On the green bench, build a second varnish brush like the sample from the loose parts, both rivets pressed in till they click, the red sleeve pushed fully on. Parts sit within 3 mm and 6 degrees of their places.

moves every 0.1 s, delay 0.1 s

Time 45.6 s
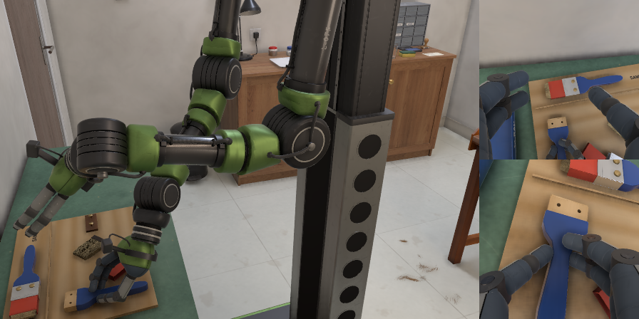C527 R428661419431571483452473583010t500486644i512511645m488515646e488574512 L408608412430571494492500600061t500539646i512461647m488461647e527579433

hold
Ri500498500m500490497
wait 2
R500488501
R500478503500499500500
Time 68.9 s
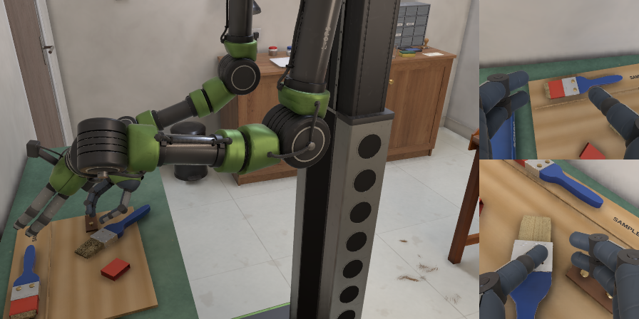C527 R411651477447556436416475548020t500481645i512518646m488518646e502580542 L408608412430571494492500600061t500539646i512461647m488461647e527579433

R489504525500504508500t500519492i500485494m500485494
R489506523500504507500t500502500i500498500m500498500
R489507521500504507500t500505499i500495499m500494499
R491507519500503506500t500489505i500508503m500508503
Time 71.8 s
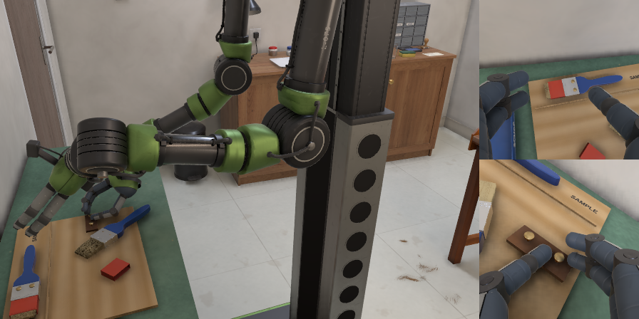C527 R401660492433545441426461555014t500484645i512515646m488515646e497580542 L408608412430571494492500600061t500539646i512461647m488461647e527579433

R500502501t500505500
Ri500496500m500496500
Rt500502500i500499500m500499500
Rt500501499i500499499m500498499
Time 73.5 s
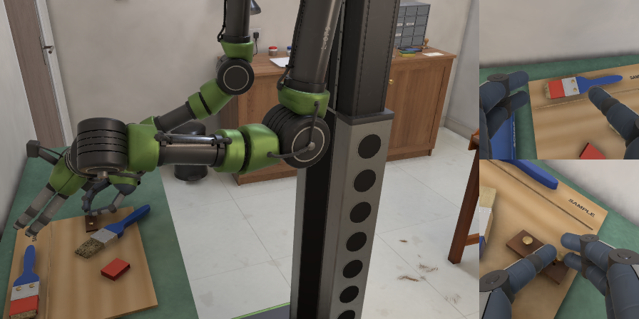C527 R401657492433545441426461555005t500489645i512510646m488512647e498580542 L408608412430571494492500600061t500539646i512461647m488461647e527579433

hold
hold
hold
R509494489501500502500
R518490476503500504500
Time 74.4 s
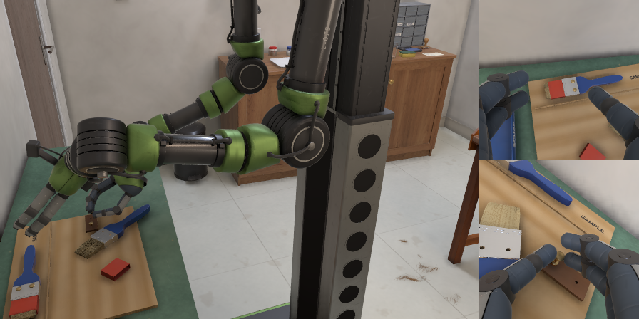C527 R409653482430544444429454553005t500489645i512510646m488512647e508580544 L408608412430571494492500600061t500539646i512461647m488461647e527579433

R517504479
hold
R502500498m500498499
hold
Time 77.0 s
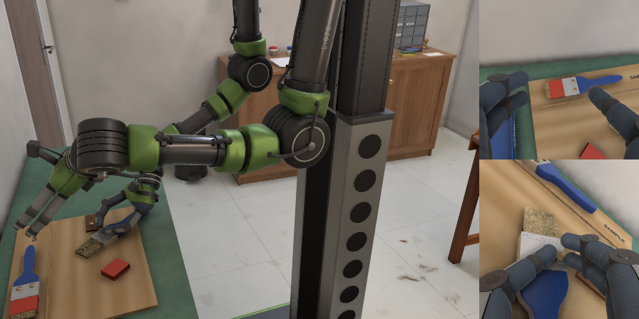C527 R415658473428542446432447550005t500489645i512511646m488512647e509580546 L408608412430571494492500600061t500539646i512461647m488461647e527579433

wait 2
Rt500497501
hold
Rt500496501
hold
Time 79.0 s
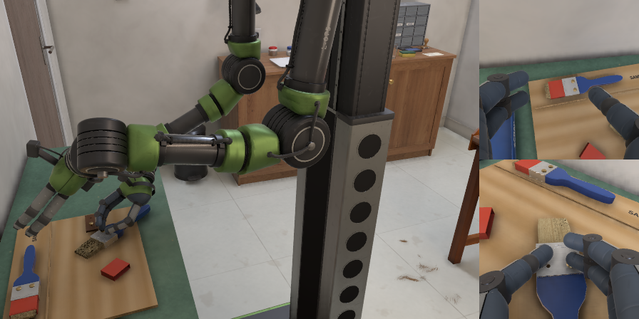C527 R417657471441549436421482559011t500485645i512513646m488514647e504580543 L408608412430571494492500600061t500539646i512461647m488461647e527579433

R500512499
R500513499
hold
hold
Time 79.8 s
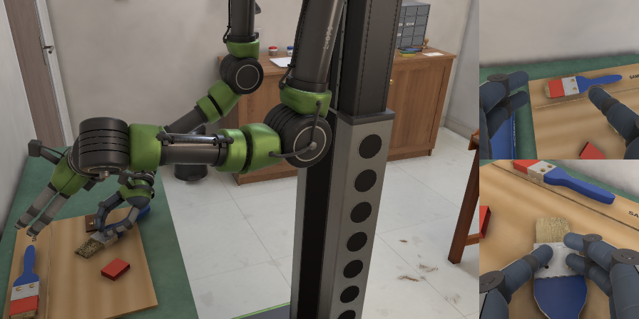C527 R416658470440548436421481559011t500485645i512513646m488513645e502580543 L408608413429571494492500600061t500539646i512461647m488461647e527579433

R495481507501494501500
R488477514502489505500m500502502
R485485521504484507500m500499499
R483494525505482509500
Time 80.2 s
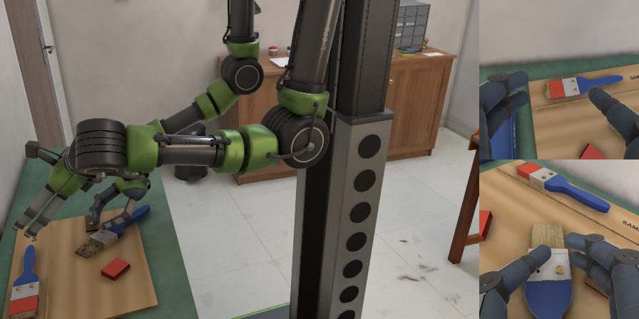C527 R414652473445548432417478552016t500483645i512515646m488517648e503580543 L408608412430571494492500600061t500539646i512461647m488461647e527580433

R481503526505481510500
R481509525504481510500
R484510521503484508500
R488509516502487507500
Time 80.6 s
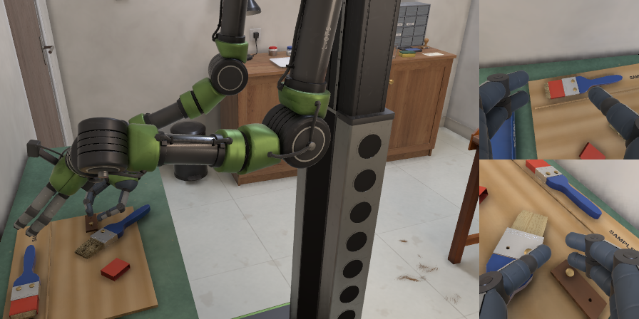C527 R408653481456546423411466531015t500483645i512515646m488516646e494580541 L408608412430571494492500600061t500539646i512461647m488461647e527579433

R494505510
R498502505
hold
R501499500501500500500
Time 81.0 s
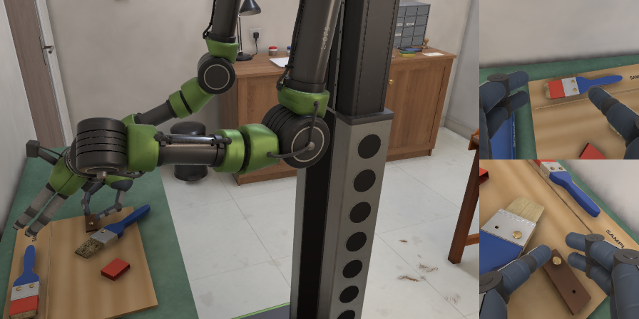C527 R406655485460545420411461523015t500483645i512515646m488516646e486579541 L408608412430571494492500600061t500539646i512461647m488461647e527579433

hold
hold
R497505498
R496510496
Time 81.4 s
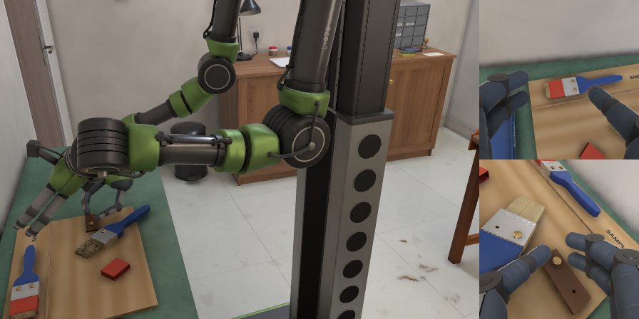C527 R405655485460545420411461522015t500483645i512515646m488516646e486579541 L408608412430571494492500600061t500539646i512461647m488461647e527579433

R496513496
R498513498
R500509499
hold
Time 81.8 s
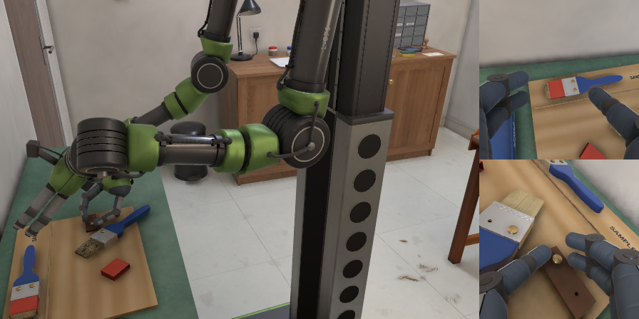C527 R404660483460545420411461522015t500483645i512515646m488516646e481578540 L408608412430571494492500600061t500539646i512461647m488461647e527579433

hold
hold
R501501500t500503500i500497500m500496500
R501502500t500504500i500496500m500495500
Ri500496500
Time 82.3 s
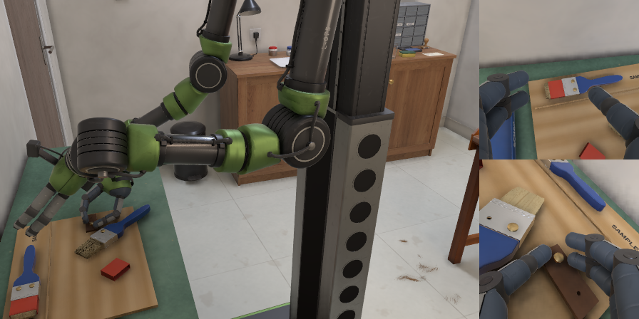C527 R404660483460545420411461522013t500484645i512514646m488515646e480578540 L408608412430571494492500600061t500539646i512461647m488461647e527579433

R501501501t500500501i500499500m500499500
Rt500501500i500499500m500499500
hold
Ri500499500m500498500
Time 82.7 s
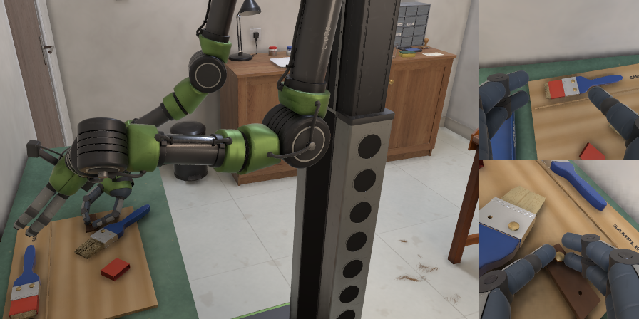C527 R404661483460545420411461522007t500488645i512511646m488512647e480578540 L408608412430571494492500600061t500539646i512461647m488461647e527579433

Rm500498499
hold
Rt500501500
hold
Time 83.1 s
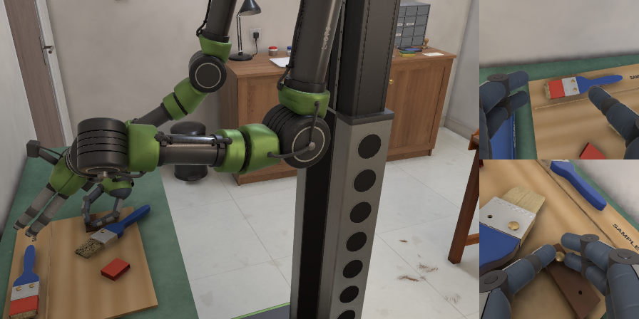C527 R404661483460545420411461522006t500488645i512511646m488512647e480578540 L408608412430571494492500600061t500539646i512461647m488461647e527579433

hold
R501498500
R501496500
R501493500
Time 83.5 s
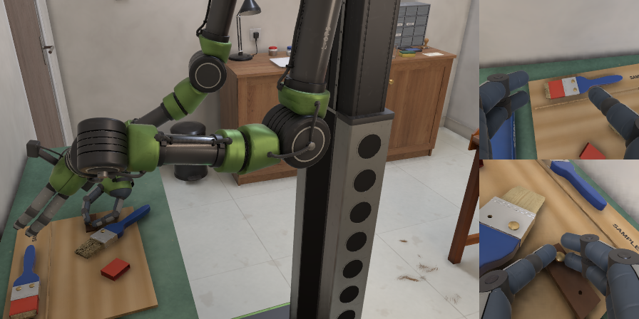C527 R404661483460545420411461522006t500489645i512510646m488512646e480578540 L408608412430571494492500600061t500539646i512461647m488461647e527579433

R501490500i500499500
R501488501
R501487501
R500490500
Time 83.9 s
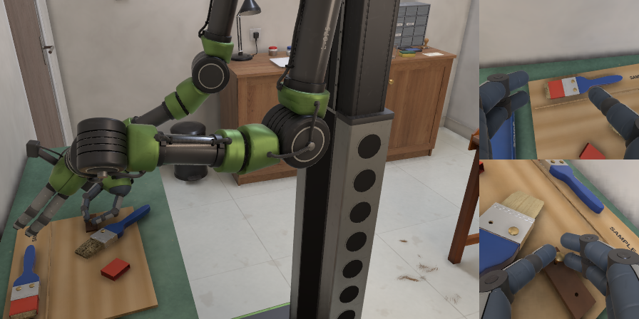C527 R404658483460546420411461522005t500488645i512510646m488512646e482578540 L408608412430571494492500600061t500539646i512461647m488461647e527579433

R501494500m500498500
hold
hold
hold
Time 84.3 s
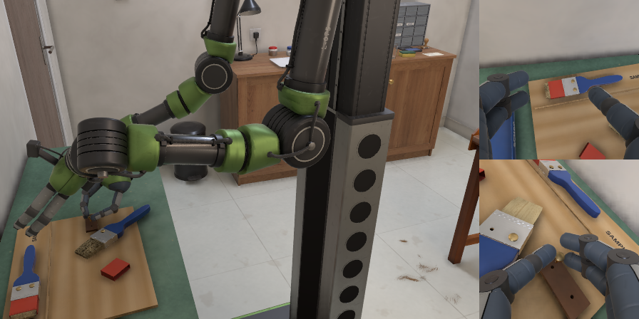C527 R404656483460546420411461522005t500488645i512510646m488511647e484579540 L408608412430571494492500600061t500539646i512461647m488461647e527579433

R510495493t500501500
R520491485
R533491474m500498499
R540493469t500502499
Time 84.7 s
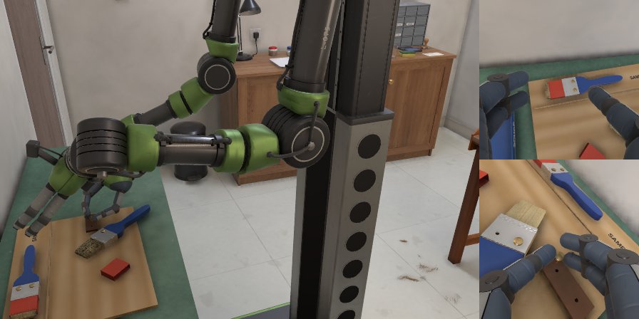C527 R407655481460546420411461522005t500488645i512510646m488511647e487579540 L408608412430571494492500600061t500539646i512461647m488461647e527579433

R539498470i500499500
R532501477
R519502486
hold
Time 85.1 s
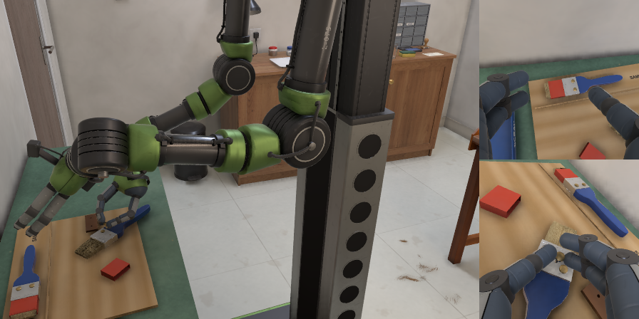C527 R419653471460546421411461522004t500489645i512509646m488511647e498580541 L408608412430571494492500600061t500539646i512461647m488461647e527579433

Rm500497499
hold
hold
R500502501500500501500
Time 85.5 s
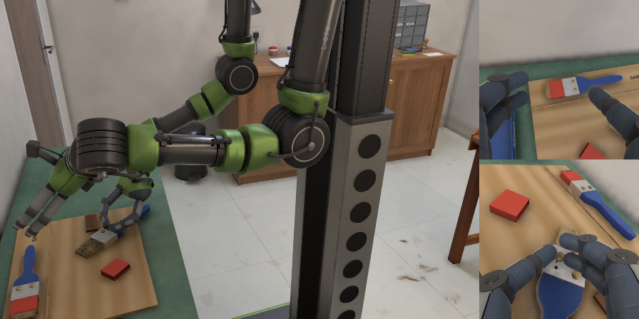C527 R421654470460546420411461522004t500489645i512509646m488511647e500580542 L408608412430571494492500600061t500539646i512461647m488461647e527579433

R499505502501500502500
R498506502
R498506502
R500503501501500501500
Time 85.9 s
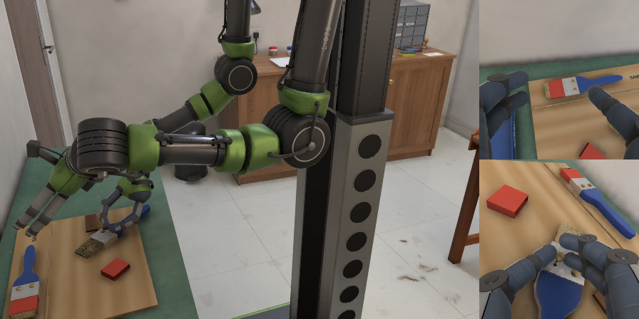C527 R420656470460546421411460522004t500489645i512509646m488511647e499580542 L408608412430571494492500600061t500539646i512461647m488461647e527579433

hold
hold
hold
hold
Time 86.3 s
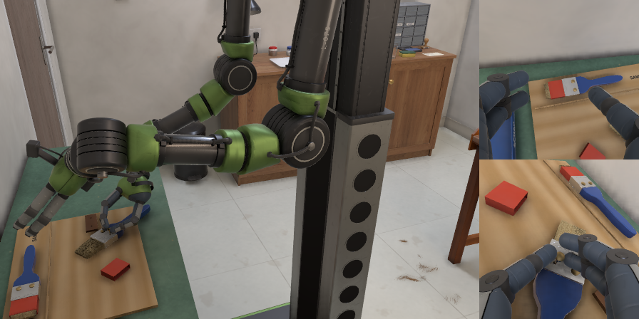C527 R420656470459546421412459522004t500489645i512509646m488511647e499580541 L408608412430571494492500600061t500539646i512461647m488461647e527579433

R500501500
R500503500
R500504500
R501505501
hold
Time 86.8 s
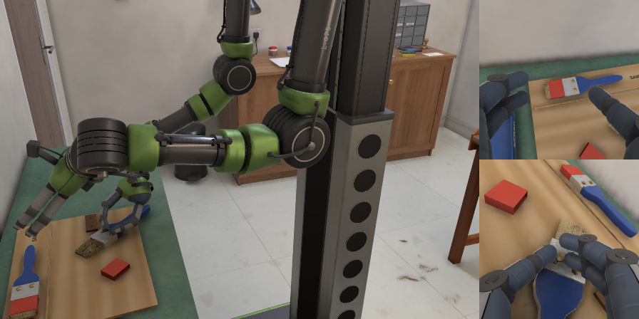C527 R420657470459546421412459522004t500489645i512509646m488511647e498580541 L408608412430571494492500600061t500539646i512461647m488461647e527579433

hold
hold
Rt500501500m500498500
Rt500501500m500499500
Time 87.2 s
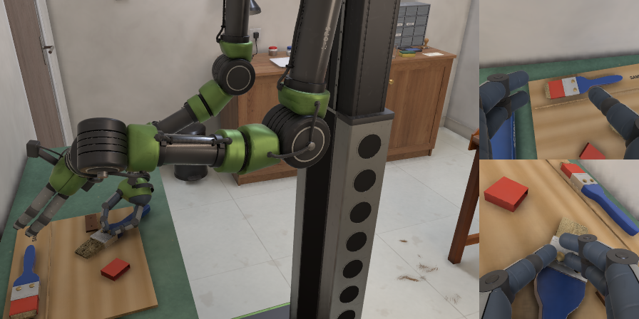C527 R420658470459546421412459522004t500489645i512509646m488511647e498580541 L408608412430571494492500600061t500539646i512461647m488461647e527579433

Rt500499500i500501500m500501500
Rt500498500i500503500m500502500
Rt500498500
hold
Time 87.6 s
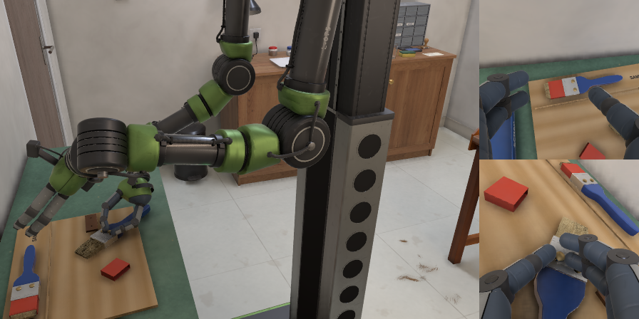C527 R420658470459546421412459522006t500488645i512510646m488512647e498580541 L408608412430571494492500600061t500539646i512461647m488461647e527579433

Rt500499500i500502500
R501500500t500499500i500502500
Rt500499500
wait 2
R502496500499500497500
R503492500499500494500
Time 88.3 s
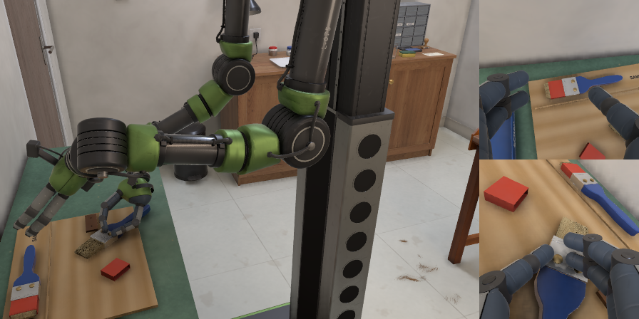C527 R420658470459546421412459522010t500486645i512513646m488513647e498580541 L408608412430571494492500600061t500539646i512461647m488461647e527579433

R504491499497500490500
R506493498496500487500
R506495497496500485500
R506497497496499486500
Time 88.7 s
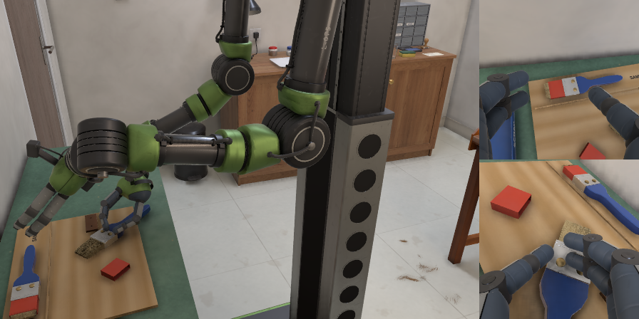C527 R421656470464548420408468523010t500486645i512513646m488513647e497580541 L408608412430571494492500600061t500539646i512461647m488461647e527579433

R505501499497499490500
R503505499
R501508500500500498500
R501509499
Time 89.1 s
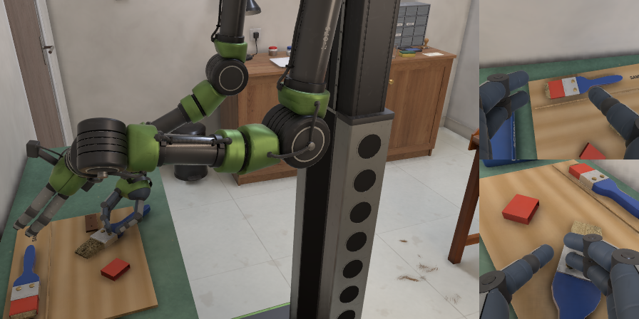C527 R423656469471549418404482523010t500486645i512513646m488513647e493580540 L408608412430571494492500600061t500539646i512461647m488461647e527579433

R500511499m500500499
R501513498
R501513499m500501500
Rm500502502
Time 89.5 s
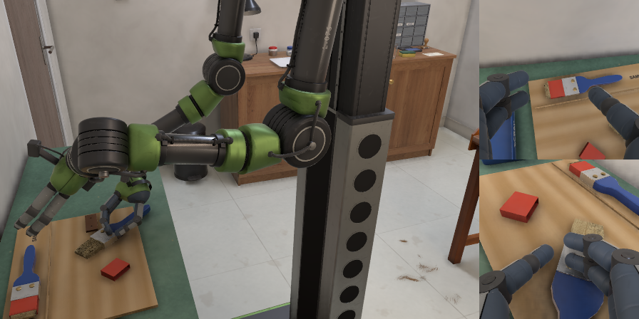C527 R422658468470548418405481523010t500486645i512513646m488512645e490579539 L408608413429571494492500600061t500539646i512461647m488461647e527579433

hold
Rm500503503
Rm500503504
R503509500
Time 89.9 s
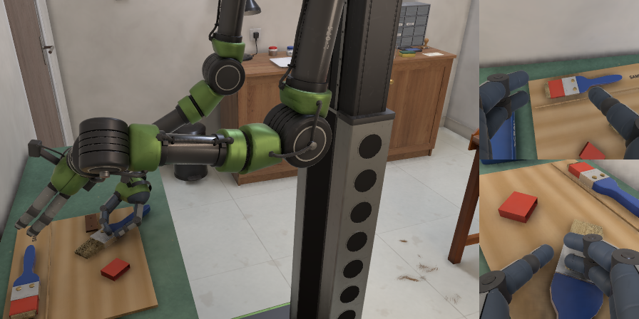C527 R422658468470548418405480523010t500486645i512513646m488512644e490579539 L409608413429571494492500600061t500539646i512461647m488461647e527579433

R503500501m500504505
R504490503
R506481511505500496500m500504504
R507475520509500495500
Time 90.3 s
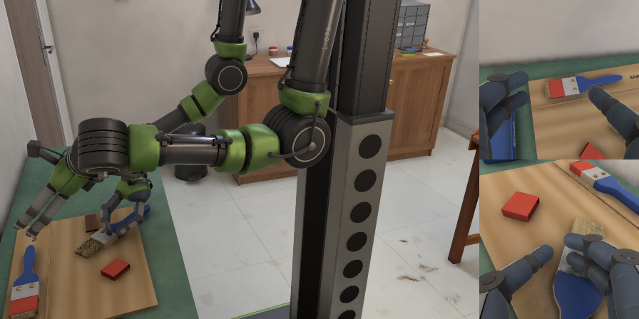C527 R423657469471550418404482523011t500486645i512513646m488515648e492580539 L408608412430571494492500600061t500539646i512461647m488461647e527580433

R512476531514500494500m500499499
R514481535516500494500t500499500m500497497
R513487532516500495500
R509491525513500496500
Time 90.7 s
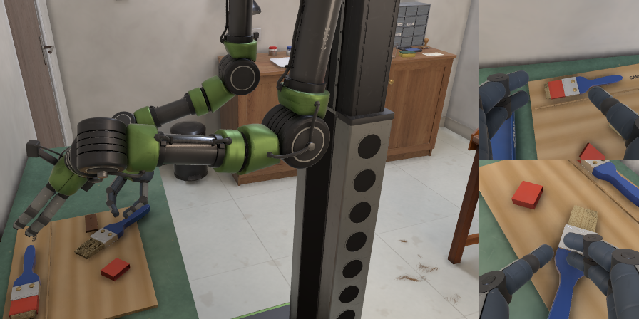C527 R427649479475564427403485521011t500485645i512513646m488514647e501580542 L408608412430571494492500600061t500539646i512461647m488461647e527579433

R505495515
hold
R501500502501500500500
hold
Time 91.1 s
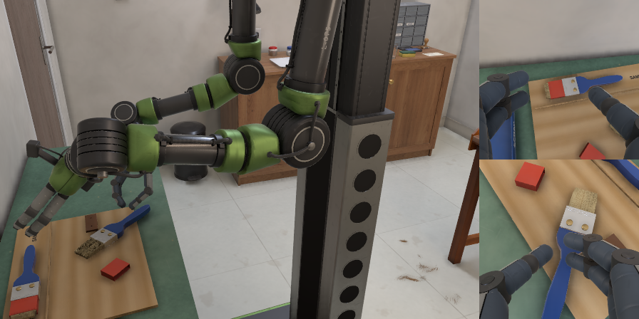C527 R428648484477571434403486519011t500485645i512513646m488514646e505580543 L408608412430571494492500600061t500539646i512461647m488461647e527579433

hold
R499494507500504500500t500495500i500505500m500505500 L506506506499504499500
R496489514500509500500t500487500i500514500m500514500 L510513511499509498500
R493483524499514500500t500480500i500521500m500521500 L515523518498514497500
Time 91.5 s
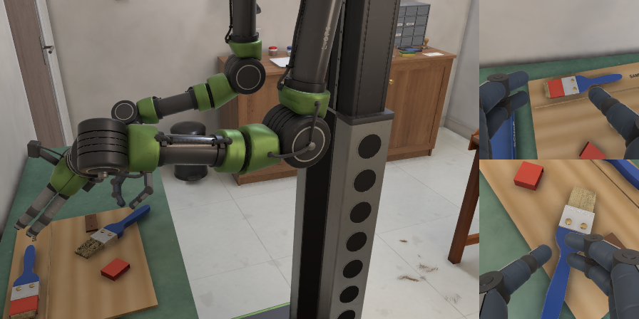C527 R428647485475571434403486521017t500482645i512516646m488516646e505580543 L409609413430571496494501600061t500539646i512461647m488461647e527579433

R491481530499518500500t500480500i500521500m500521500 L518528523497518497500
R491483534499520500500i500514500 L520532526497520497500
R491488533500520500500m500507500 L521535527496521497500
R492493528500517501500 L521538526496520496500
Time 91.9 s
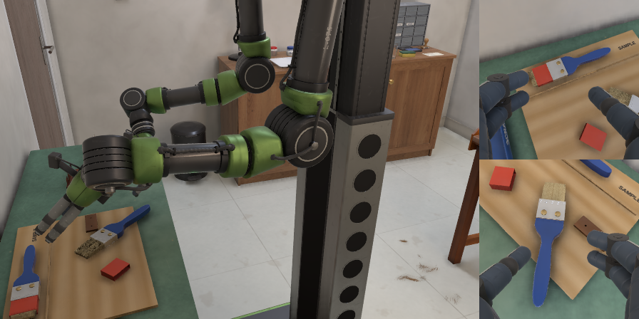C527 R425641496462571440410486541059t500461645i512537646m488538647e513580544 L415619421433574508515504599061t500539646i512461647m488461647e529580434

R493496521500513501500 L521542527496520496500
R496498513500508501500 L521545527496520497500
R498499506500504500500 L521548526495521497500
R500499502 L521549526495520498500
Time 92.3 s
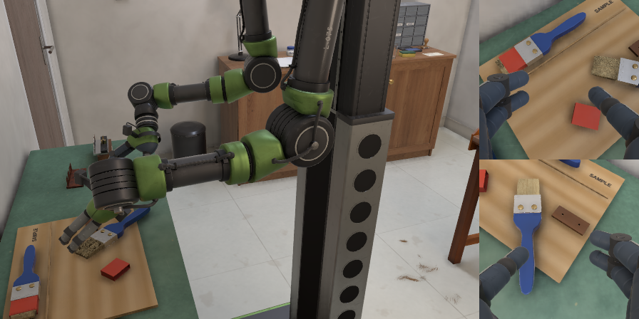C527 R422640503454571447417486554062t500460645i512539646m488539647e517579543 L422634431439577519539508592061t500539646i512461647m488461647e529580435

L520548525495519498500
L517541521496516498500
L513532516497513498500
L508518509498508499500
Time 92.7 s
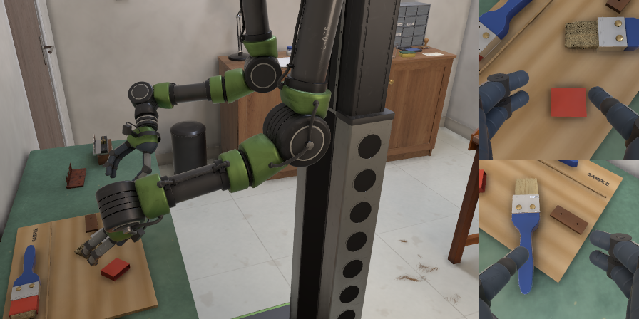C527 R422640503453571447417486554062t500460645i512539646m488539647e518579543 L428650439446579528558512581061t500539646i512461647m488461647e528580435

L504508505
hold
hold
hold
L501508500
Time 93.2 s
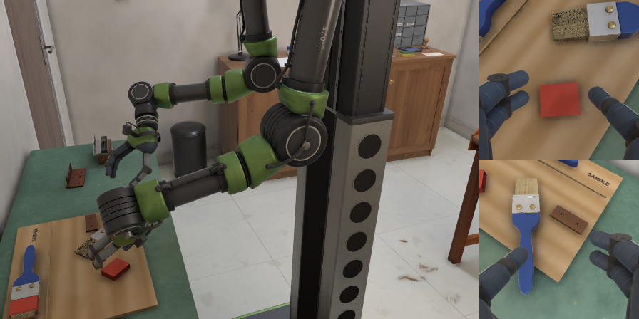C527 R422640503453571447417486554062t500460645i512539646m488539647e518579543 L430653441448580530562512577061t500539646i512461647m488461647e526579435

L501517499
L501523499
L501521500
L501514500
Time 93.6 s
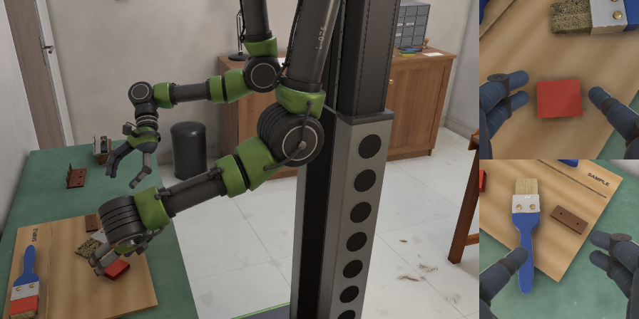C527 R422640503453571447417486554062t500460645i512539646m488539647e518579543 L430659440448580530562512577061t500539646i512461647m488461647e525579434

hold
hold
L502501500500499500500
Lt500501500
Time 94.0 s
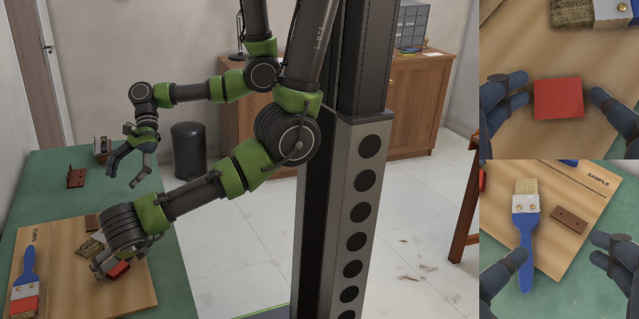C527 R422640503453571447417486554062t500460645i512539646m488539647e518579543 L430661441448580530562512577060t500539646i512461647m488461647e523579433

L501501500t500501499
Lt500496500i500504500m500504500
Lt500495500i500505500m500505500
Li500505500m500505500
Lt500495500i500505500m500505500
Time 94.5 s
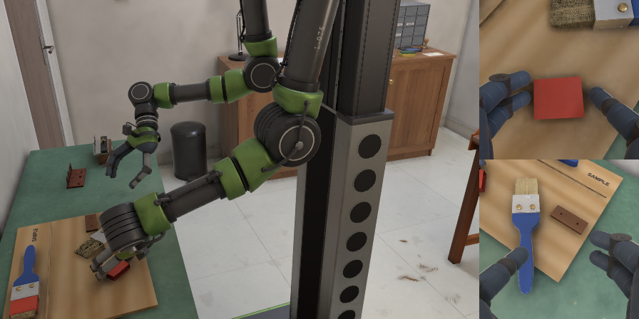C527 R422640503453571447417486554062t500460645i512539646m488539647e518579543 L430661441448580530562511578057t500539646i512464647m488464647e523579433

Lt500495500i500505500m500505500
Lt500495500i500505500m500505500
Lt500495500
Lt500495500
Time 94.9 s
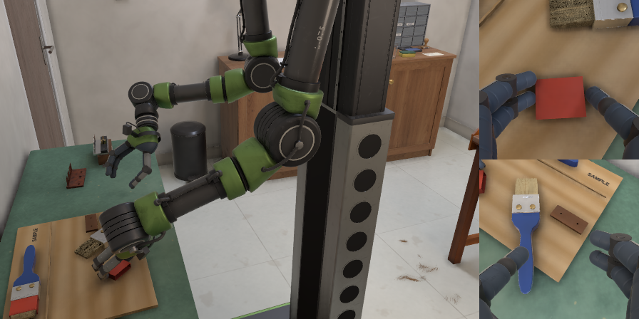C527 R422640503453571447417486554062t500460645i512539646m488539647e518579543 L430661441448580530562511578049t500536646i512470647m488470647e523579433

Lt500494500
Lt500497499i500502499m500503499
Lt500495499i500504499m500505499
hold
Lt500495499i500503500m500505499
hold
Lt500495499i500502500m500505499
Lm500506499
hold
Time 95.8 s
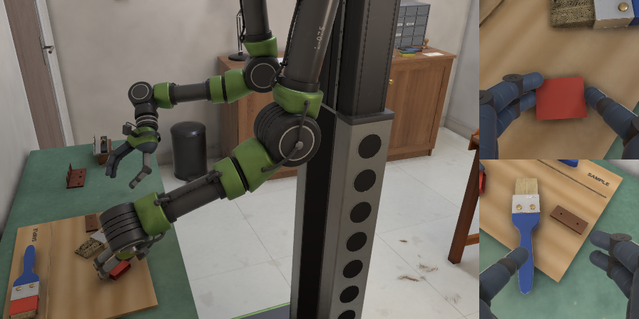C527 R422640503453571447417486554062t500460645i512539646m488539647e518579543 L430662441447580530562512578042t500533645i512476646m488471647e523579433

hold
L501488500
L501477500500499500500
L497471502500494500500
L493475503500487500500
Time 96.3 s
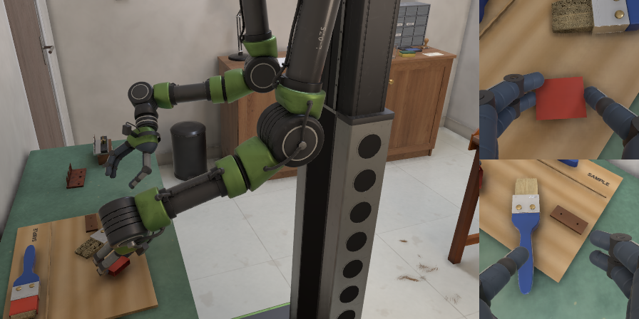C527 R422640503453571447417486554062t500460645i512539646m488539647e518579542 L430657440447580529561512578042t500533645i512477646m488471647e525579434

L490483505500482500500
L488491505500479501500
L487495505500478501500
L487497504500477501500
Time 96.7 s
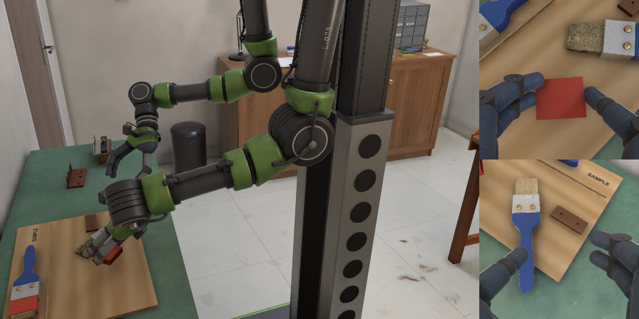C527 R422640503453571447417486554062t500460645i512539646m488539647e518579542 L426652442443580517543512589042t500533645i512477646m488471647e530580436

L487497505500477501500
L487498505500478501500
L487499505500478500500
L487499504500478500500
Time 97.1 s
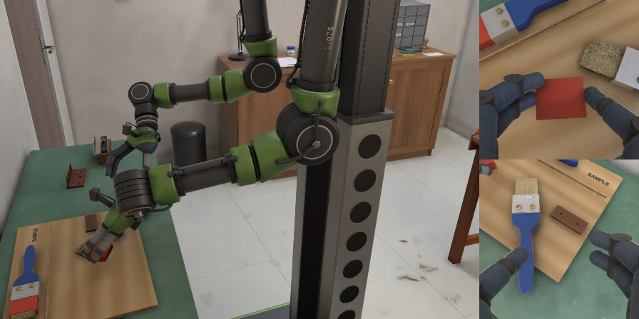C527 R422640503453571447417486554062t500460645i512539646m488539647e518579543 L421651443440580501517512598042t500533645i512477646m488471647e533580437

L487499505500477500500
L487500505500477501500
L486501505499478501500
L486502505499478500500
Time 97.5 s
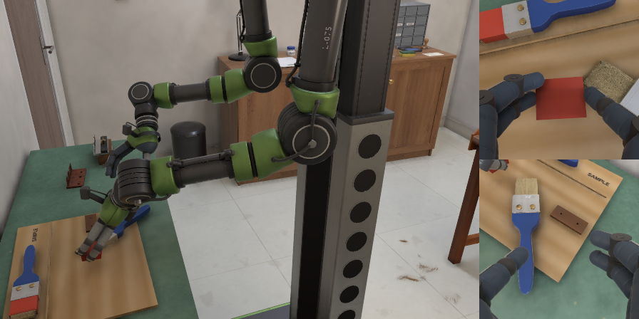C527 R422640503453571447417486554062t500460645i512539646m488539647e518579543 L416651444442580484490512599042t500533645i512477646m488471647e533580438

L486502505500478500500
L487503505500477500500
L487504505500477501500
L486505505500478500500
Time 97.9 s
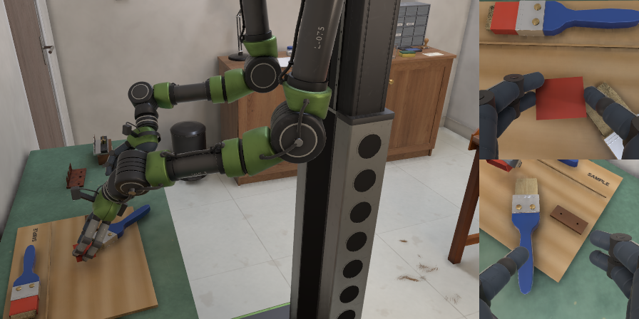C527 R422640503453571447417486554062t500460645i512539646m488539647e518579543 L411652445449580469464513592042t500533645i512477646m488471647e529580439

L486505505500478500500
L486505504500478500500
L486505504500477500500
L487505504500478500500
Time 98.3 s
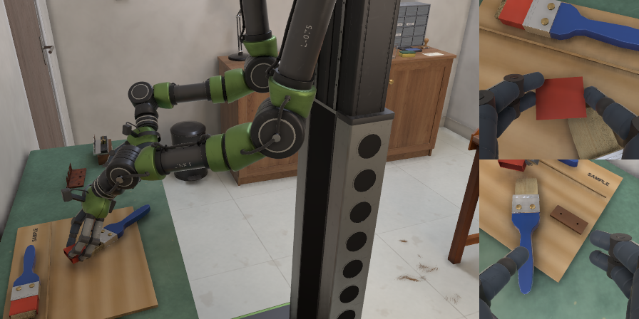C527 R422640503453571447417486554062t500460645i512539646m488539647e518579543 L406655446459580456441514580042t500533645i512477646m488471647e520578441

L488504504500481501500
L491503503500485501500
L495501502500491501500
hold
